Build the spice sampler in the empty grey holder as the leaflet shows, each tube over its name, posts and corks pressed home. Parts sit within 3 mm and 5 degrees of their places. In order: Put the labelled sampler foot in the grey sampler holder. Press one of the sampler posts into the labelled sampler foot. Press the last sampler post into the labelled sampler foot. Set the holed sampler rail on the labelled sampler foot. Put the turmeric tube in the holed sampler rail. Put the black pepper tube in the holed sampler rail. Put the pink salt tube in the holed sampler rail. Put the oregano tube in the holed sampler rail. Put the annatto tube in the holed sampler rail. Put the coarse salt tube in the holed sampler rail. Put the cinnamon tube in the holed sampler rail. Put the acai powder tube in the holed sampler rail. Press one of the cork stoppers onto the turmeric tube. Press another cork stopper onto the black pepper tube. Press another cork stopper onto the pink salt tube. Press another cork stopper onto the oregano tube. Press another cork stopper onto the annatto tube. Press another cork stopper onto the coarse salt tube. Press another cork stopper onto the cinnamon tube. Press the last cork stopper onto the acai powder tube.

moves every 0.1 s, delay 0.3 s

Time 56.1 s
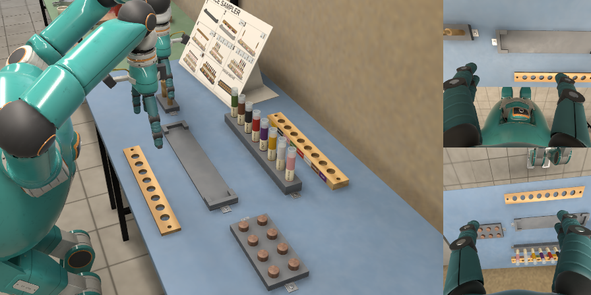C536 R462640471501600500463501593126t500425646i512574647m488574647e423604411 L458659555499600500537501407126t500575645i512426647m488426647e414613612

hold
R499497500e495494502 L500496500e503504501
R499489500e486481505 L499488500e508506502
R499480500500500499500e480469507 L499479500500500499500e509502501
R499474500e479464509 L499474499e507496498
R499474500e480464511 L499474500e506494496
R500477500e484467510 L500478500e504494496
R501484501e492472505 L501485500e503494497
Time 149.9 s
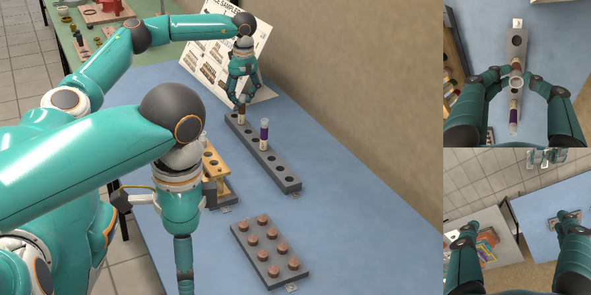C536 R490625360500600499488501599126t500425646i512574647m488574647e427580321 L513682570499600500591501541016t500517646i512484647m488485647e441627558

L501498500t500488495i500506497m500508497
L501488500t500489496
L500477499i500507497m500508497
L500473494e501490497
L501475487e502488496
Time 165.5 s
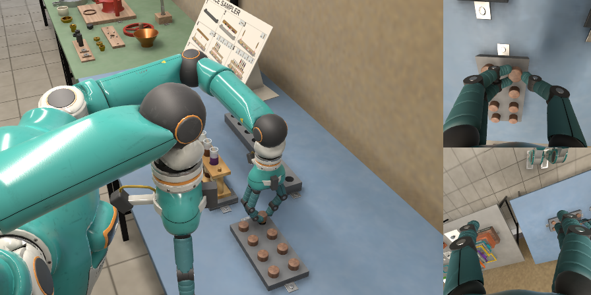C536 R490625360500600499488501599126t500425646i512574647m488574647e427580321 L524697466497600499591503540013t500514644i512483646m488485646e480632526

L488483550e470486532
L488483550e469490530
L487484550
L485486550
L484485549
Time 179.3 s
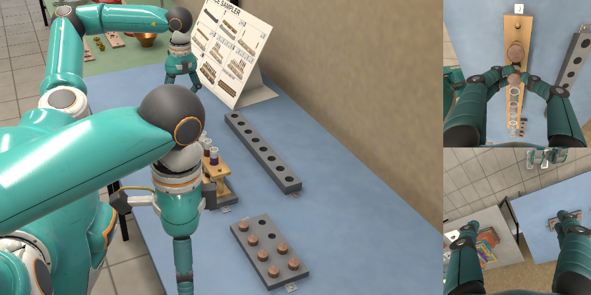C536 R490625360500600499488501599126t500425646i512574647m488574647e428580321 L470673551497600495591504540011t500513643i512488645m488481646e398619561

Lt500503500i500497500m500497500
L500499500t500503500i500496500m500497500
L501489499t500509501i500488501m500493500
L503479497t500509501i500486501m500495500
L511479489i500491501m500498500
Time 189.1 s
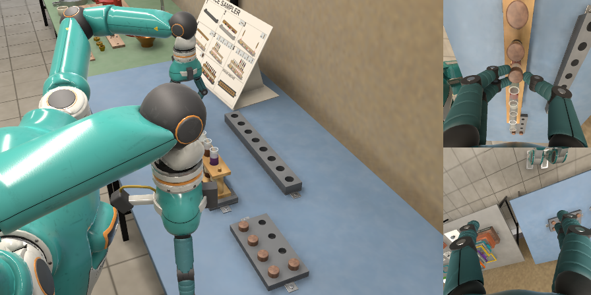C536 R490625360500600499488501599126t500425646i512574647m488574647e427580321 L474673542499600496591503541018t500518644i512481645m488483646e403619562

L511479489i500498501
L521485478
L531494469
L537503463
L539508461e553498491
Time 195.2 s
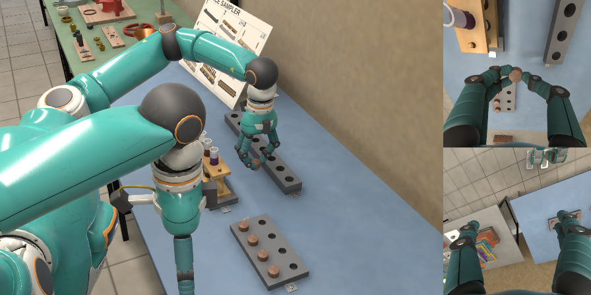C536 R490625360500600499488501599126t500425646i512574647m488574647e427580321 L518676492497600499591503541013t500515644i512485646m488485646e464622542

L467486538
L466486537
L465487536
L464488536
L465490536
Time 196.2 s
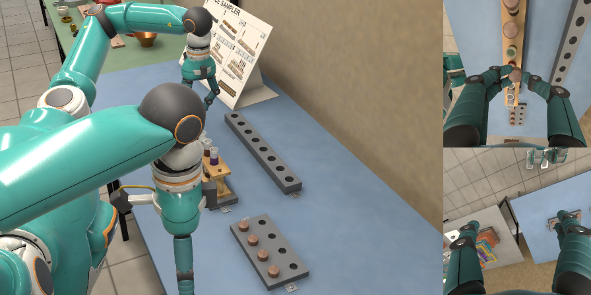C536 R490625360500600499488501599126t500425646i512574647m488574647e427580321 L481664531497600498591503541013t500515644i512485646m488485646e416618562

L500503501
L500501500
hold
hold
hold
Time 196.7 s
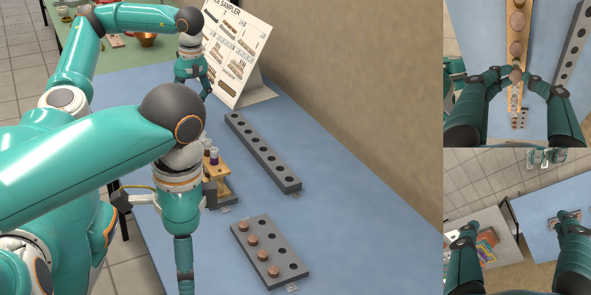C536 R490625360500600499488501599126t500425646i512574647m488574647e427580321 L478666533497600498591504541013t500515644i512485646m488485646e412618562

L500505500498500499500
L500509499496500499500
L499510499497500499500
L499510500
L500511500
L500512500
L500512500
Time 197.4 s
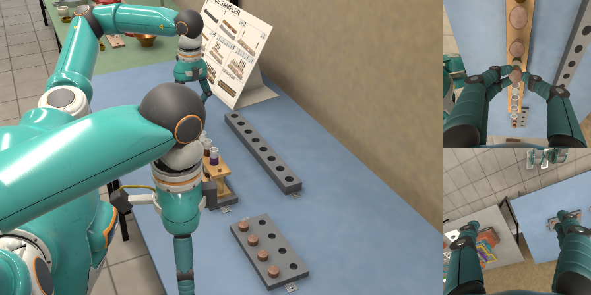C536 R490625360500600499488501599126t500425646i512574647m488574647e427580321 L478669533498600495591504540013t500515644i512485646m488485646e410618562

L500514500
L500514501
hold
hold
L499511501
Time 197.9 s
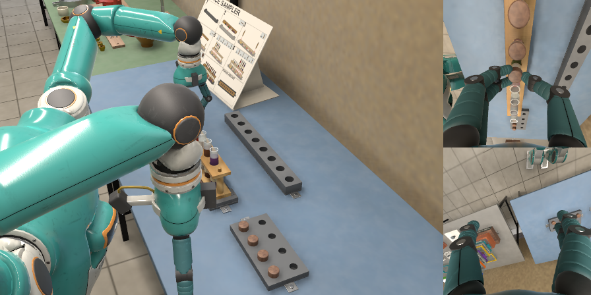C536 R489625360501600499488501599126t500425646i512574647m488574647e427579321 L478672533499600495591503541012t500515644i512485645m488486646e410618562

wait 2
L499506501t500483492i500514495m500513495
L499501501t500501500i500501500m500501500
L500501501t500501500i500499500m500499500
Lt500502500i500498500m500497500
L500501500t500502500i500497500m500496500
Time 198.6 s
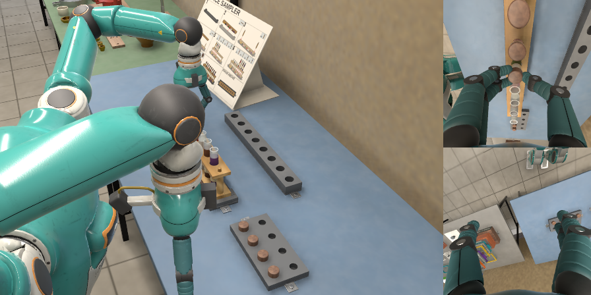C536 R490625360500600499488501599126t500425646i512574647m488574647e427580321 L478672533498600495591504540013t500515644i512484645m488486646e410618562

L500499500t500507500i500493500m500491500
L500491500t500509501i500491501m500490501
L501483498t500507501i500493501m500493501
L505483489i500497501
L510488478501500500500
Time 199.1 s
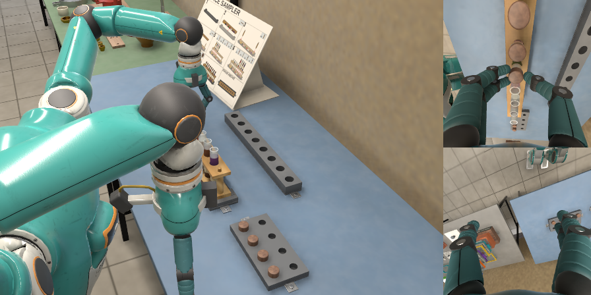C536 R490625360501600499488501599126t500425646i512574647m488574647e427580321 L478672533498600495591504540025t500522645i512479646m488479646e410618562

L516494466
L520499456
L522502451500500501500e549497489
L522503450e549495485
L522504450
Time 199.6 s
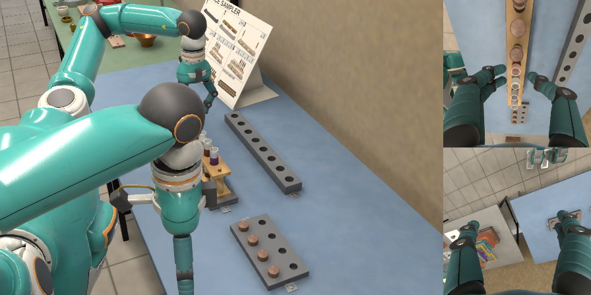C536 R490625360501600499488501599126t500425646i512574647m488574647e427579321 L484665522498600496591503540035t500527645i512474647m488474647e424618561

L522506450
L522508451500500500500
L522509451
L521512452e542500467
L521516453500500500500
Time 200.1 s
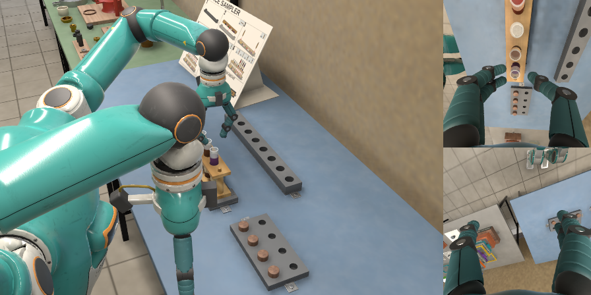C536 R490625360501600499488501599126t500425646i512574647m488574647e427580321 L496668495497600497591504541035t500527645i512474647m488474647e452617550

L520522455
L518529458500500500500
L515537466
L512541474
L507537484500500500500
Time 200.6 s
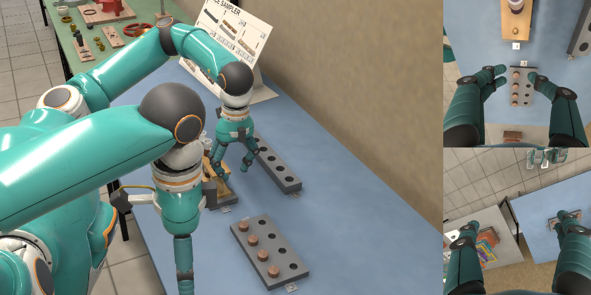C536 R490625360501600499488501599126t500425646i512574647m488574647e427580321 L509677470497600498591504541035t500527645i512474647m488474647e474621532

L503529492
L501518498
L500510500500500499500
L500504500
hold
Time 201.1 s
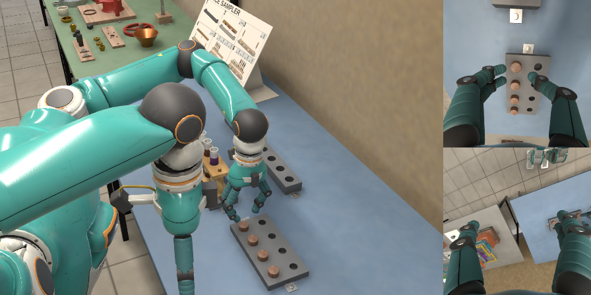C536 R490625360500600499488501599126t500425646i512574647m488574647e427580321 L513695460496600499591504541035t500527645i512474647m488474647e481630525

hold
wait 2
L500505500
L500511500500501500500t500496500i500504500m500504500
L499513500t500495500i500505500m500505500
L500511500t500495500i500505500m500505500
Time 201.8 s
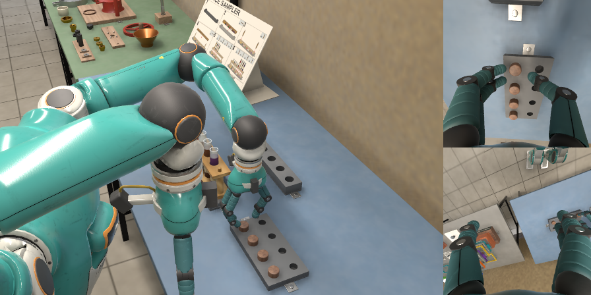C536 R490625360500600499488501599126t500425646i512574647m488574647e427580321 L514697460497600499591503541035t500527645i512474647m488474647e481631525

L500507500t500495500i500505500m500505500
Lt500495500i500505500m500505500
Lt500495500i500505500m500505500
Lt500495500i500505500m500505500
Lt500498500i500502500m500501500
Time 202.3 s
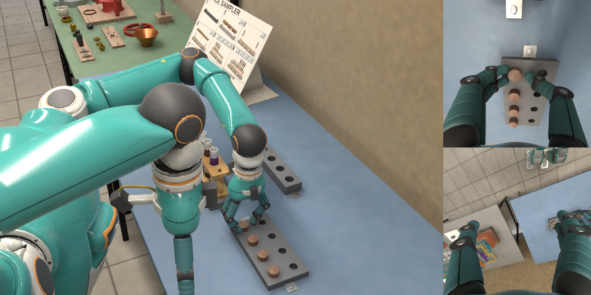C536 R490625360500600499488501599126t500425646i512574647m488574647e427580321 L513702460497600499592503540023t500521645i512480647m488480647e481633525

Lt500488495i500510496m500510496
Lt500476487i500520491m500520491
L500498501t500467479i500527486m500527486
L500487501t500469481i500526487m500526487e498489500
L500474503m500527488
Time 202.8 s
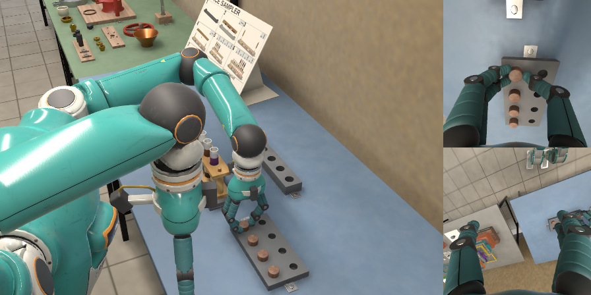C536 R490625360500600499488501599126t500425646i512574647m488574647e427580321 L513702460497600499592503540016t500516645i512484646m488483647e481633525

L501464512m500527487
L501461523
L501464535
L501471544
L500478548
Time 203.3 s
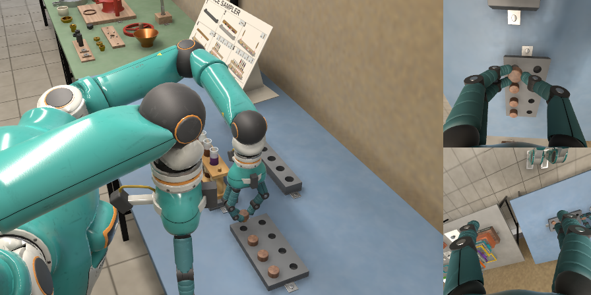C536 R490625360500600499488501599126t500425646i512574647m488574647e427579321 L513690463497600499592503540013t500514644i512484646m488484646e477625529

L499482549
L494483549
L488482549
L481482546
L475483542e460491523
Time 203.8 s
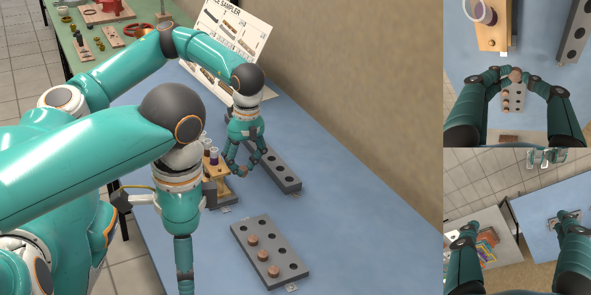C536 R490625360500600499488501599126t500425646i512574647m488574647e427580321 L512676488497600498592503540013t500514644i512484646m488484646e462621544

L469483539
L465483536
L463486534
L464490532
L471497525
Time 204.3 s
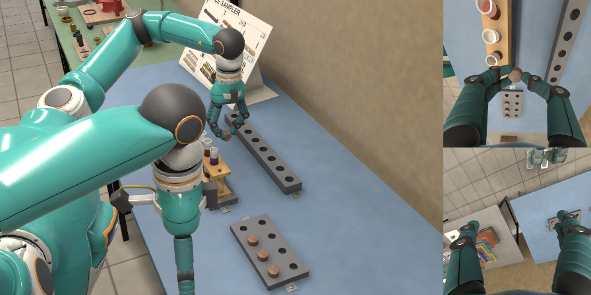C536 R490625360500600499488501599126t500425646i512574647m488574647e427580321 L499667511497600498592503540013t500514644i512484646m488484646e439617557

L480503517500499501500
L489506509
L496505504
L500503501
hold
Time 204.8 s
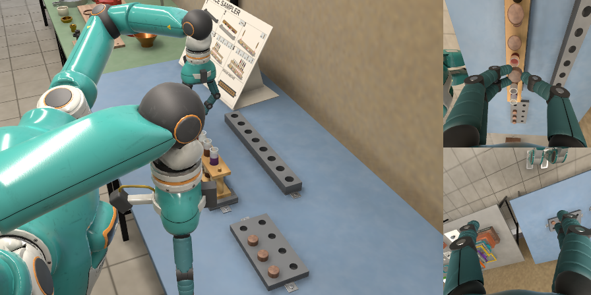C536 R490625360500600499488501599126t500425646i512574647m488574647e427580321 L483664524497600498591504541013t500514644i512484646m488484646e421618561

hold
Lt500471484i500527487
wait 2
L500504500498500501500
L500509500497500501500
L500511500
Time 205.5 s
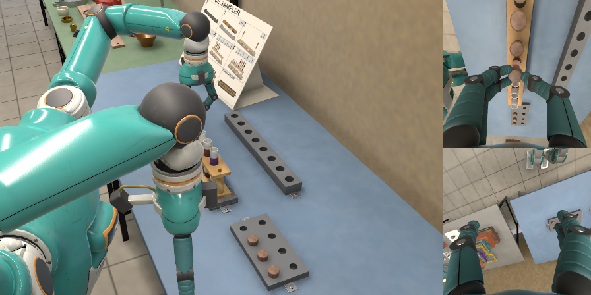C536 R490625360500600499488501599126t500425646i512574647m488574647e427580321 L482666524496600498591504541013t500514644i512484646m488484646e420618561

L500510500499500500500
L500510500
L500512500
L500512500
L500514500
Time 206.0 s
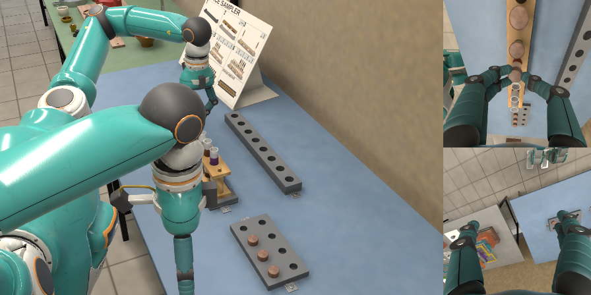C536 R490625360500600499488501599126t500425646i512574647m488574647e427580321 L482670524496600495591506541013t500514644i512484646m488484646e420619562

L500514501t500470482i500526488m500526488
L499513501
hold
hold
L500506501t500477488i500520492m500520492
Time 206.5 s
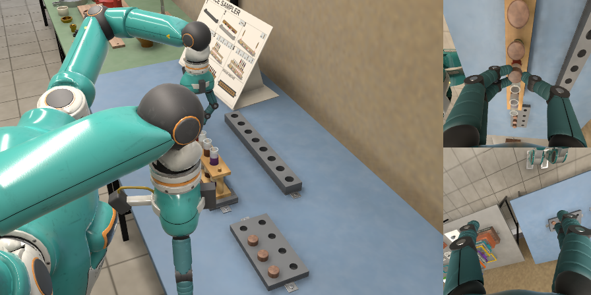C536 R490625360501600499488501599126t500425646i512574647m488574647e427580321 L482672524496600495591506541012t500514643i512484645m488485645e419619562

L499501501t500492497i500507498m500507498
L500501501t500501500i500499500m500499500
Lt500502500i500498500m500498500
Lt500503500i500497500m500497500
L499500500t500503500i500497500m500497500
L500491500t500508501i500493500m500492500
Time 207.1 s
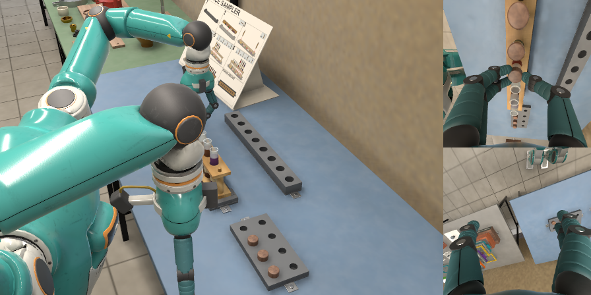C536 R490625360500600499488501599126t500425646i512574647m488574647e427580321 L482672524495600495591506541016t500516644i512483646m488483646e420619562

L501483498t500508501
L505485489m500495500
L510491479
L515499466501500500500t500502501i500499501e533496492
L519504456
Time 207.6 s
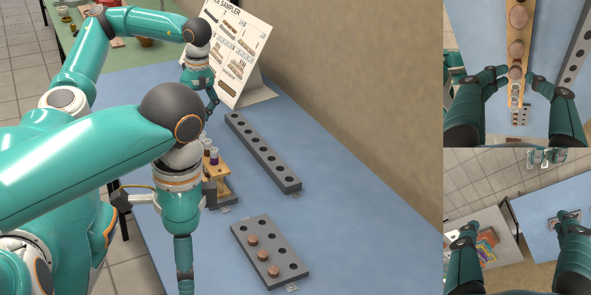C536 R490625360501600499488501599126t500425646i512574647m488574647e427580321 L483668523496600495591506541032t500524645i512476646m488475646e422618561

L521507451
L522509451
L522509452
L521510452500501499500e544500473
L521511452e542499469
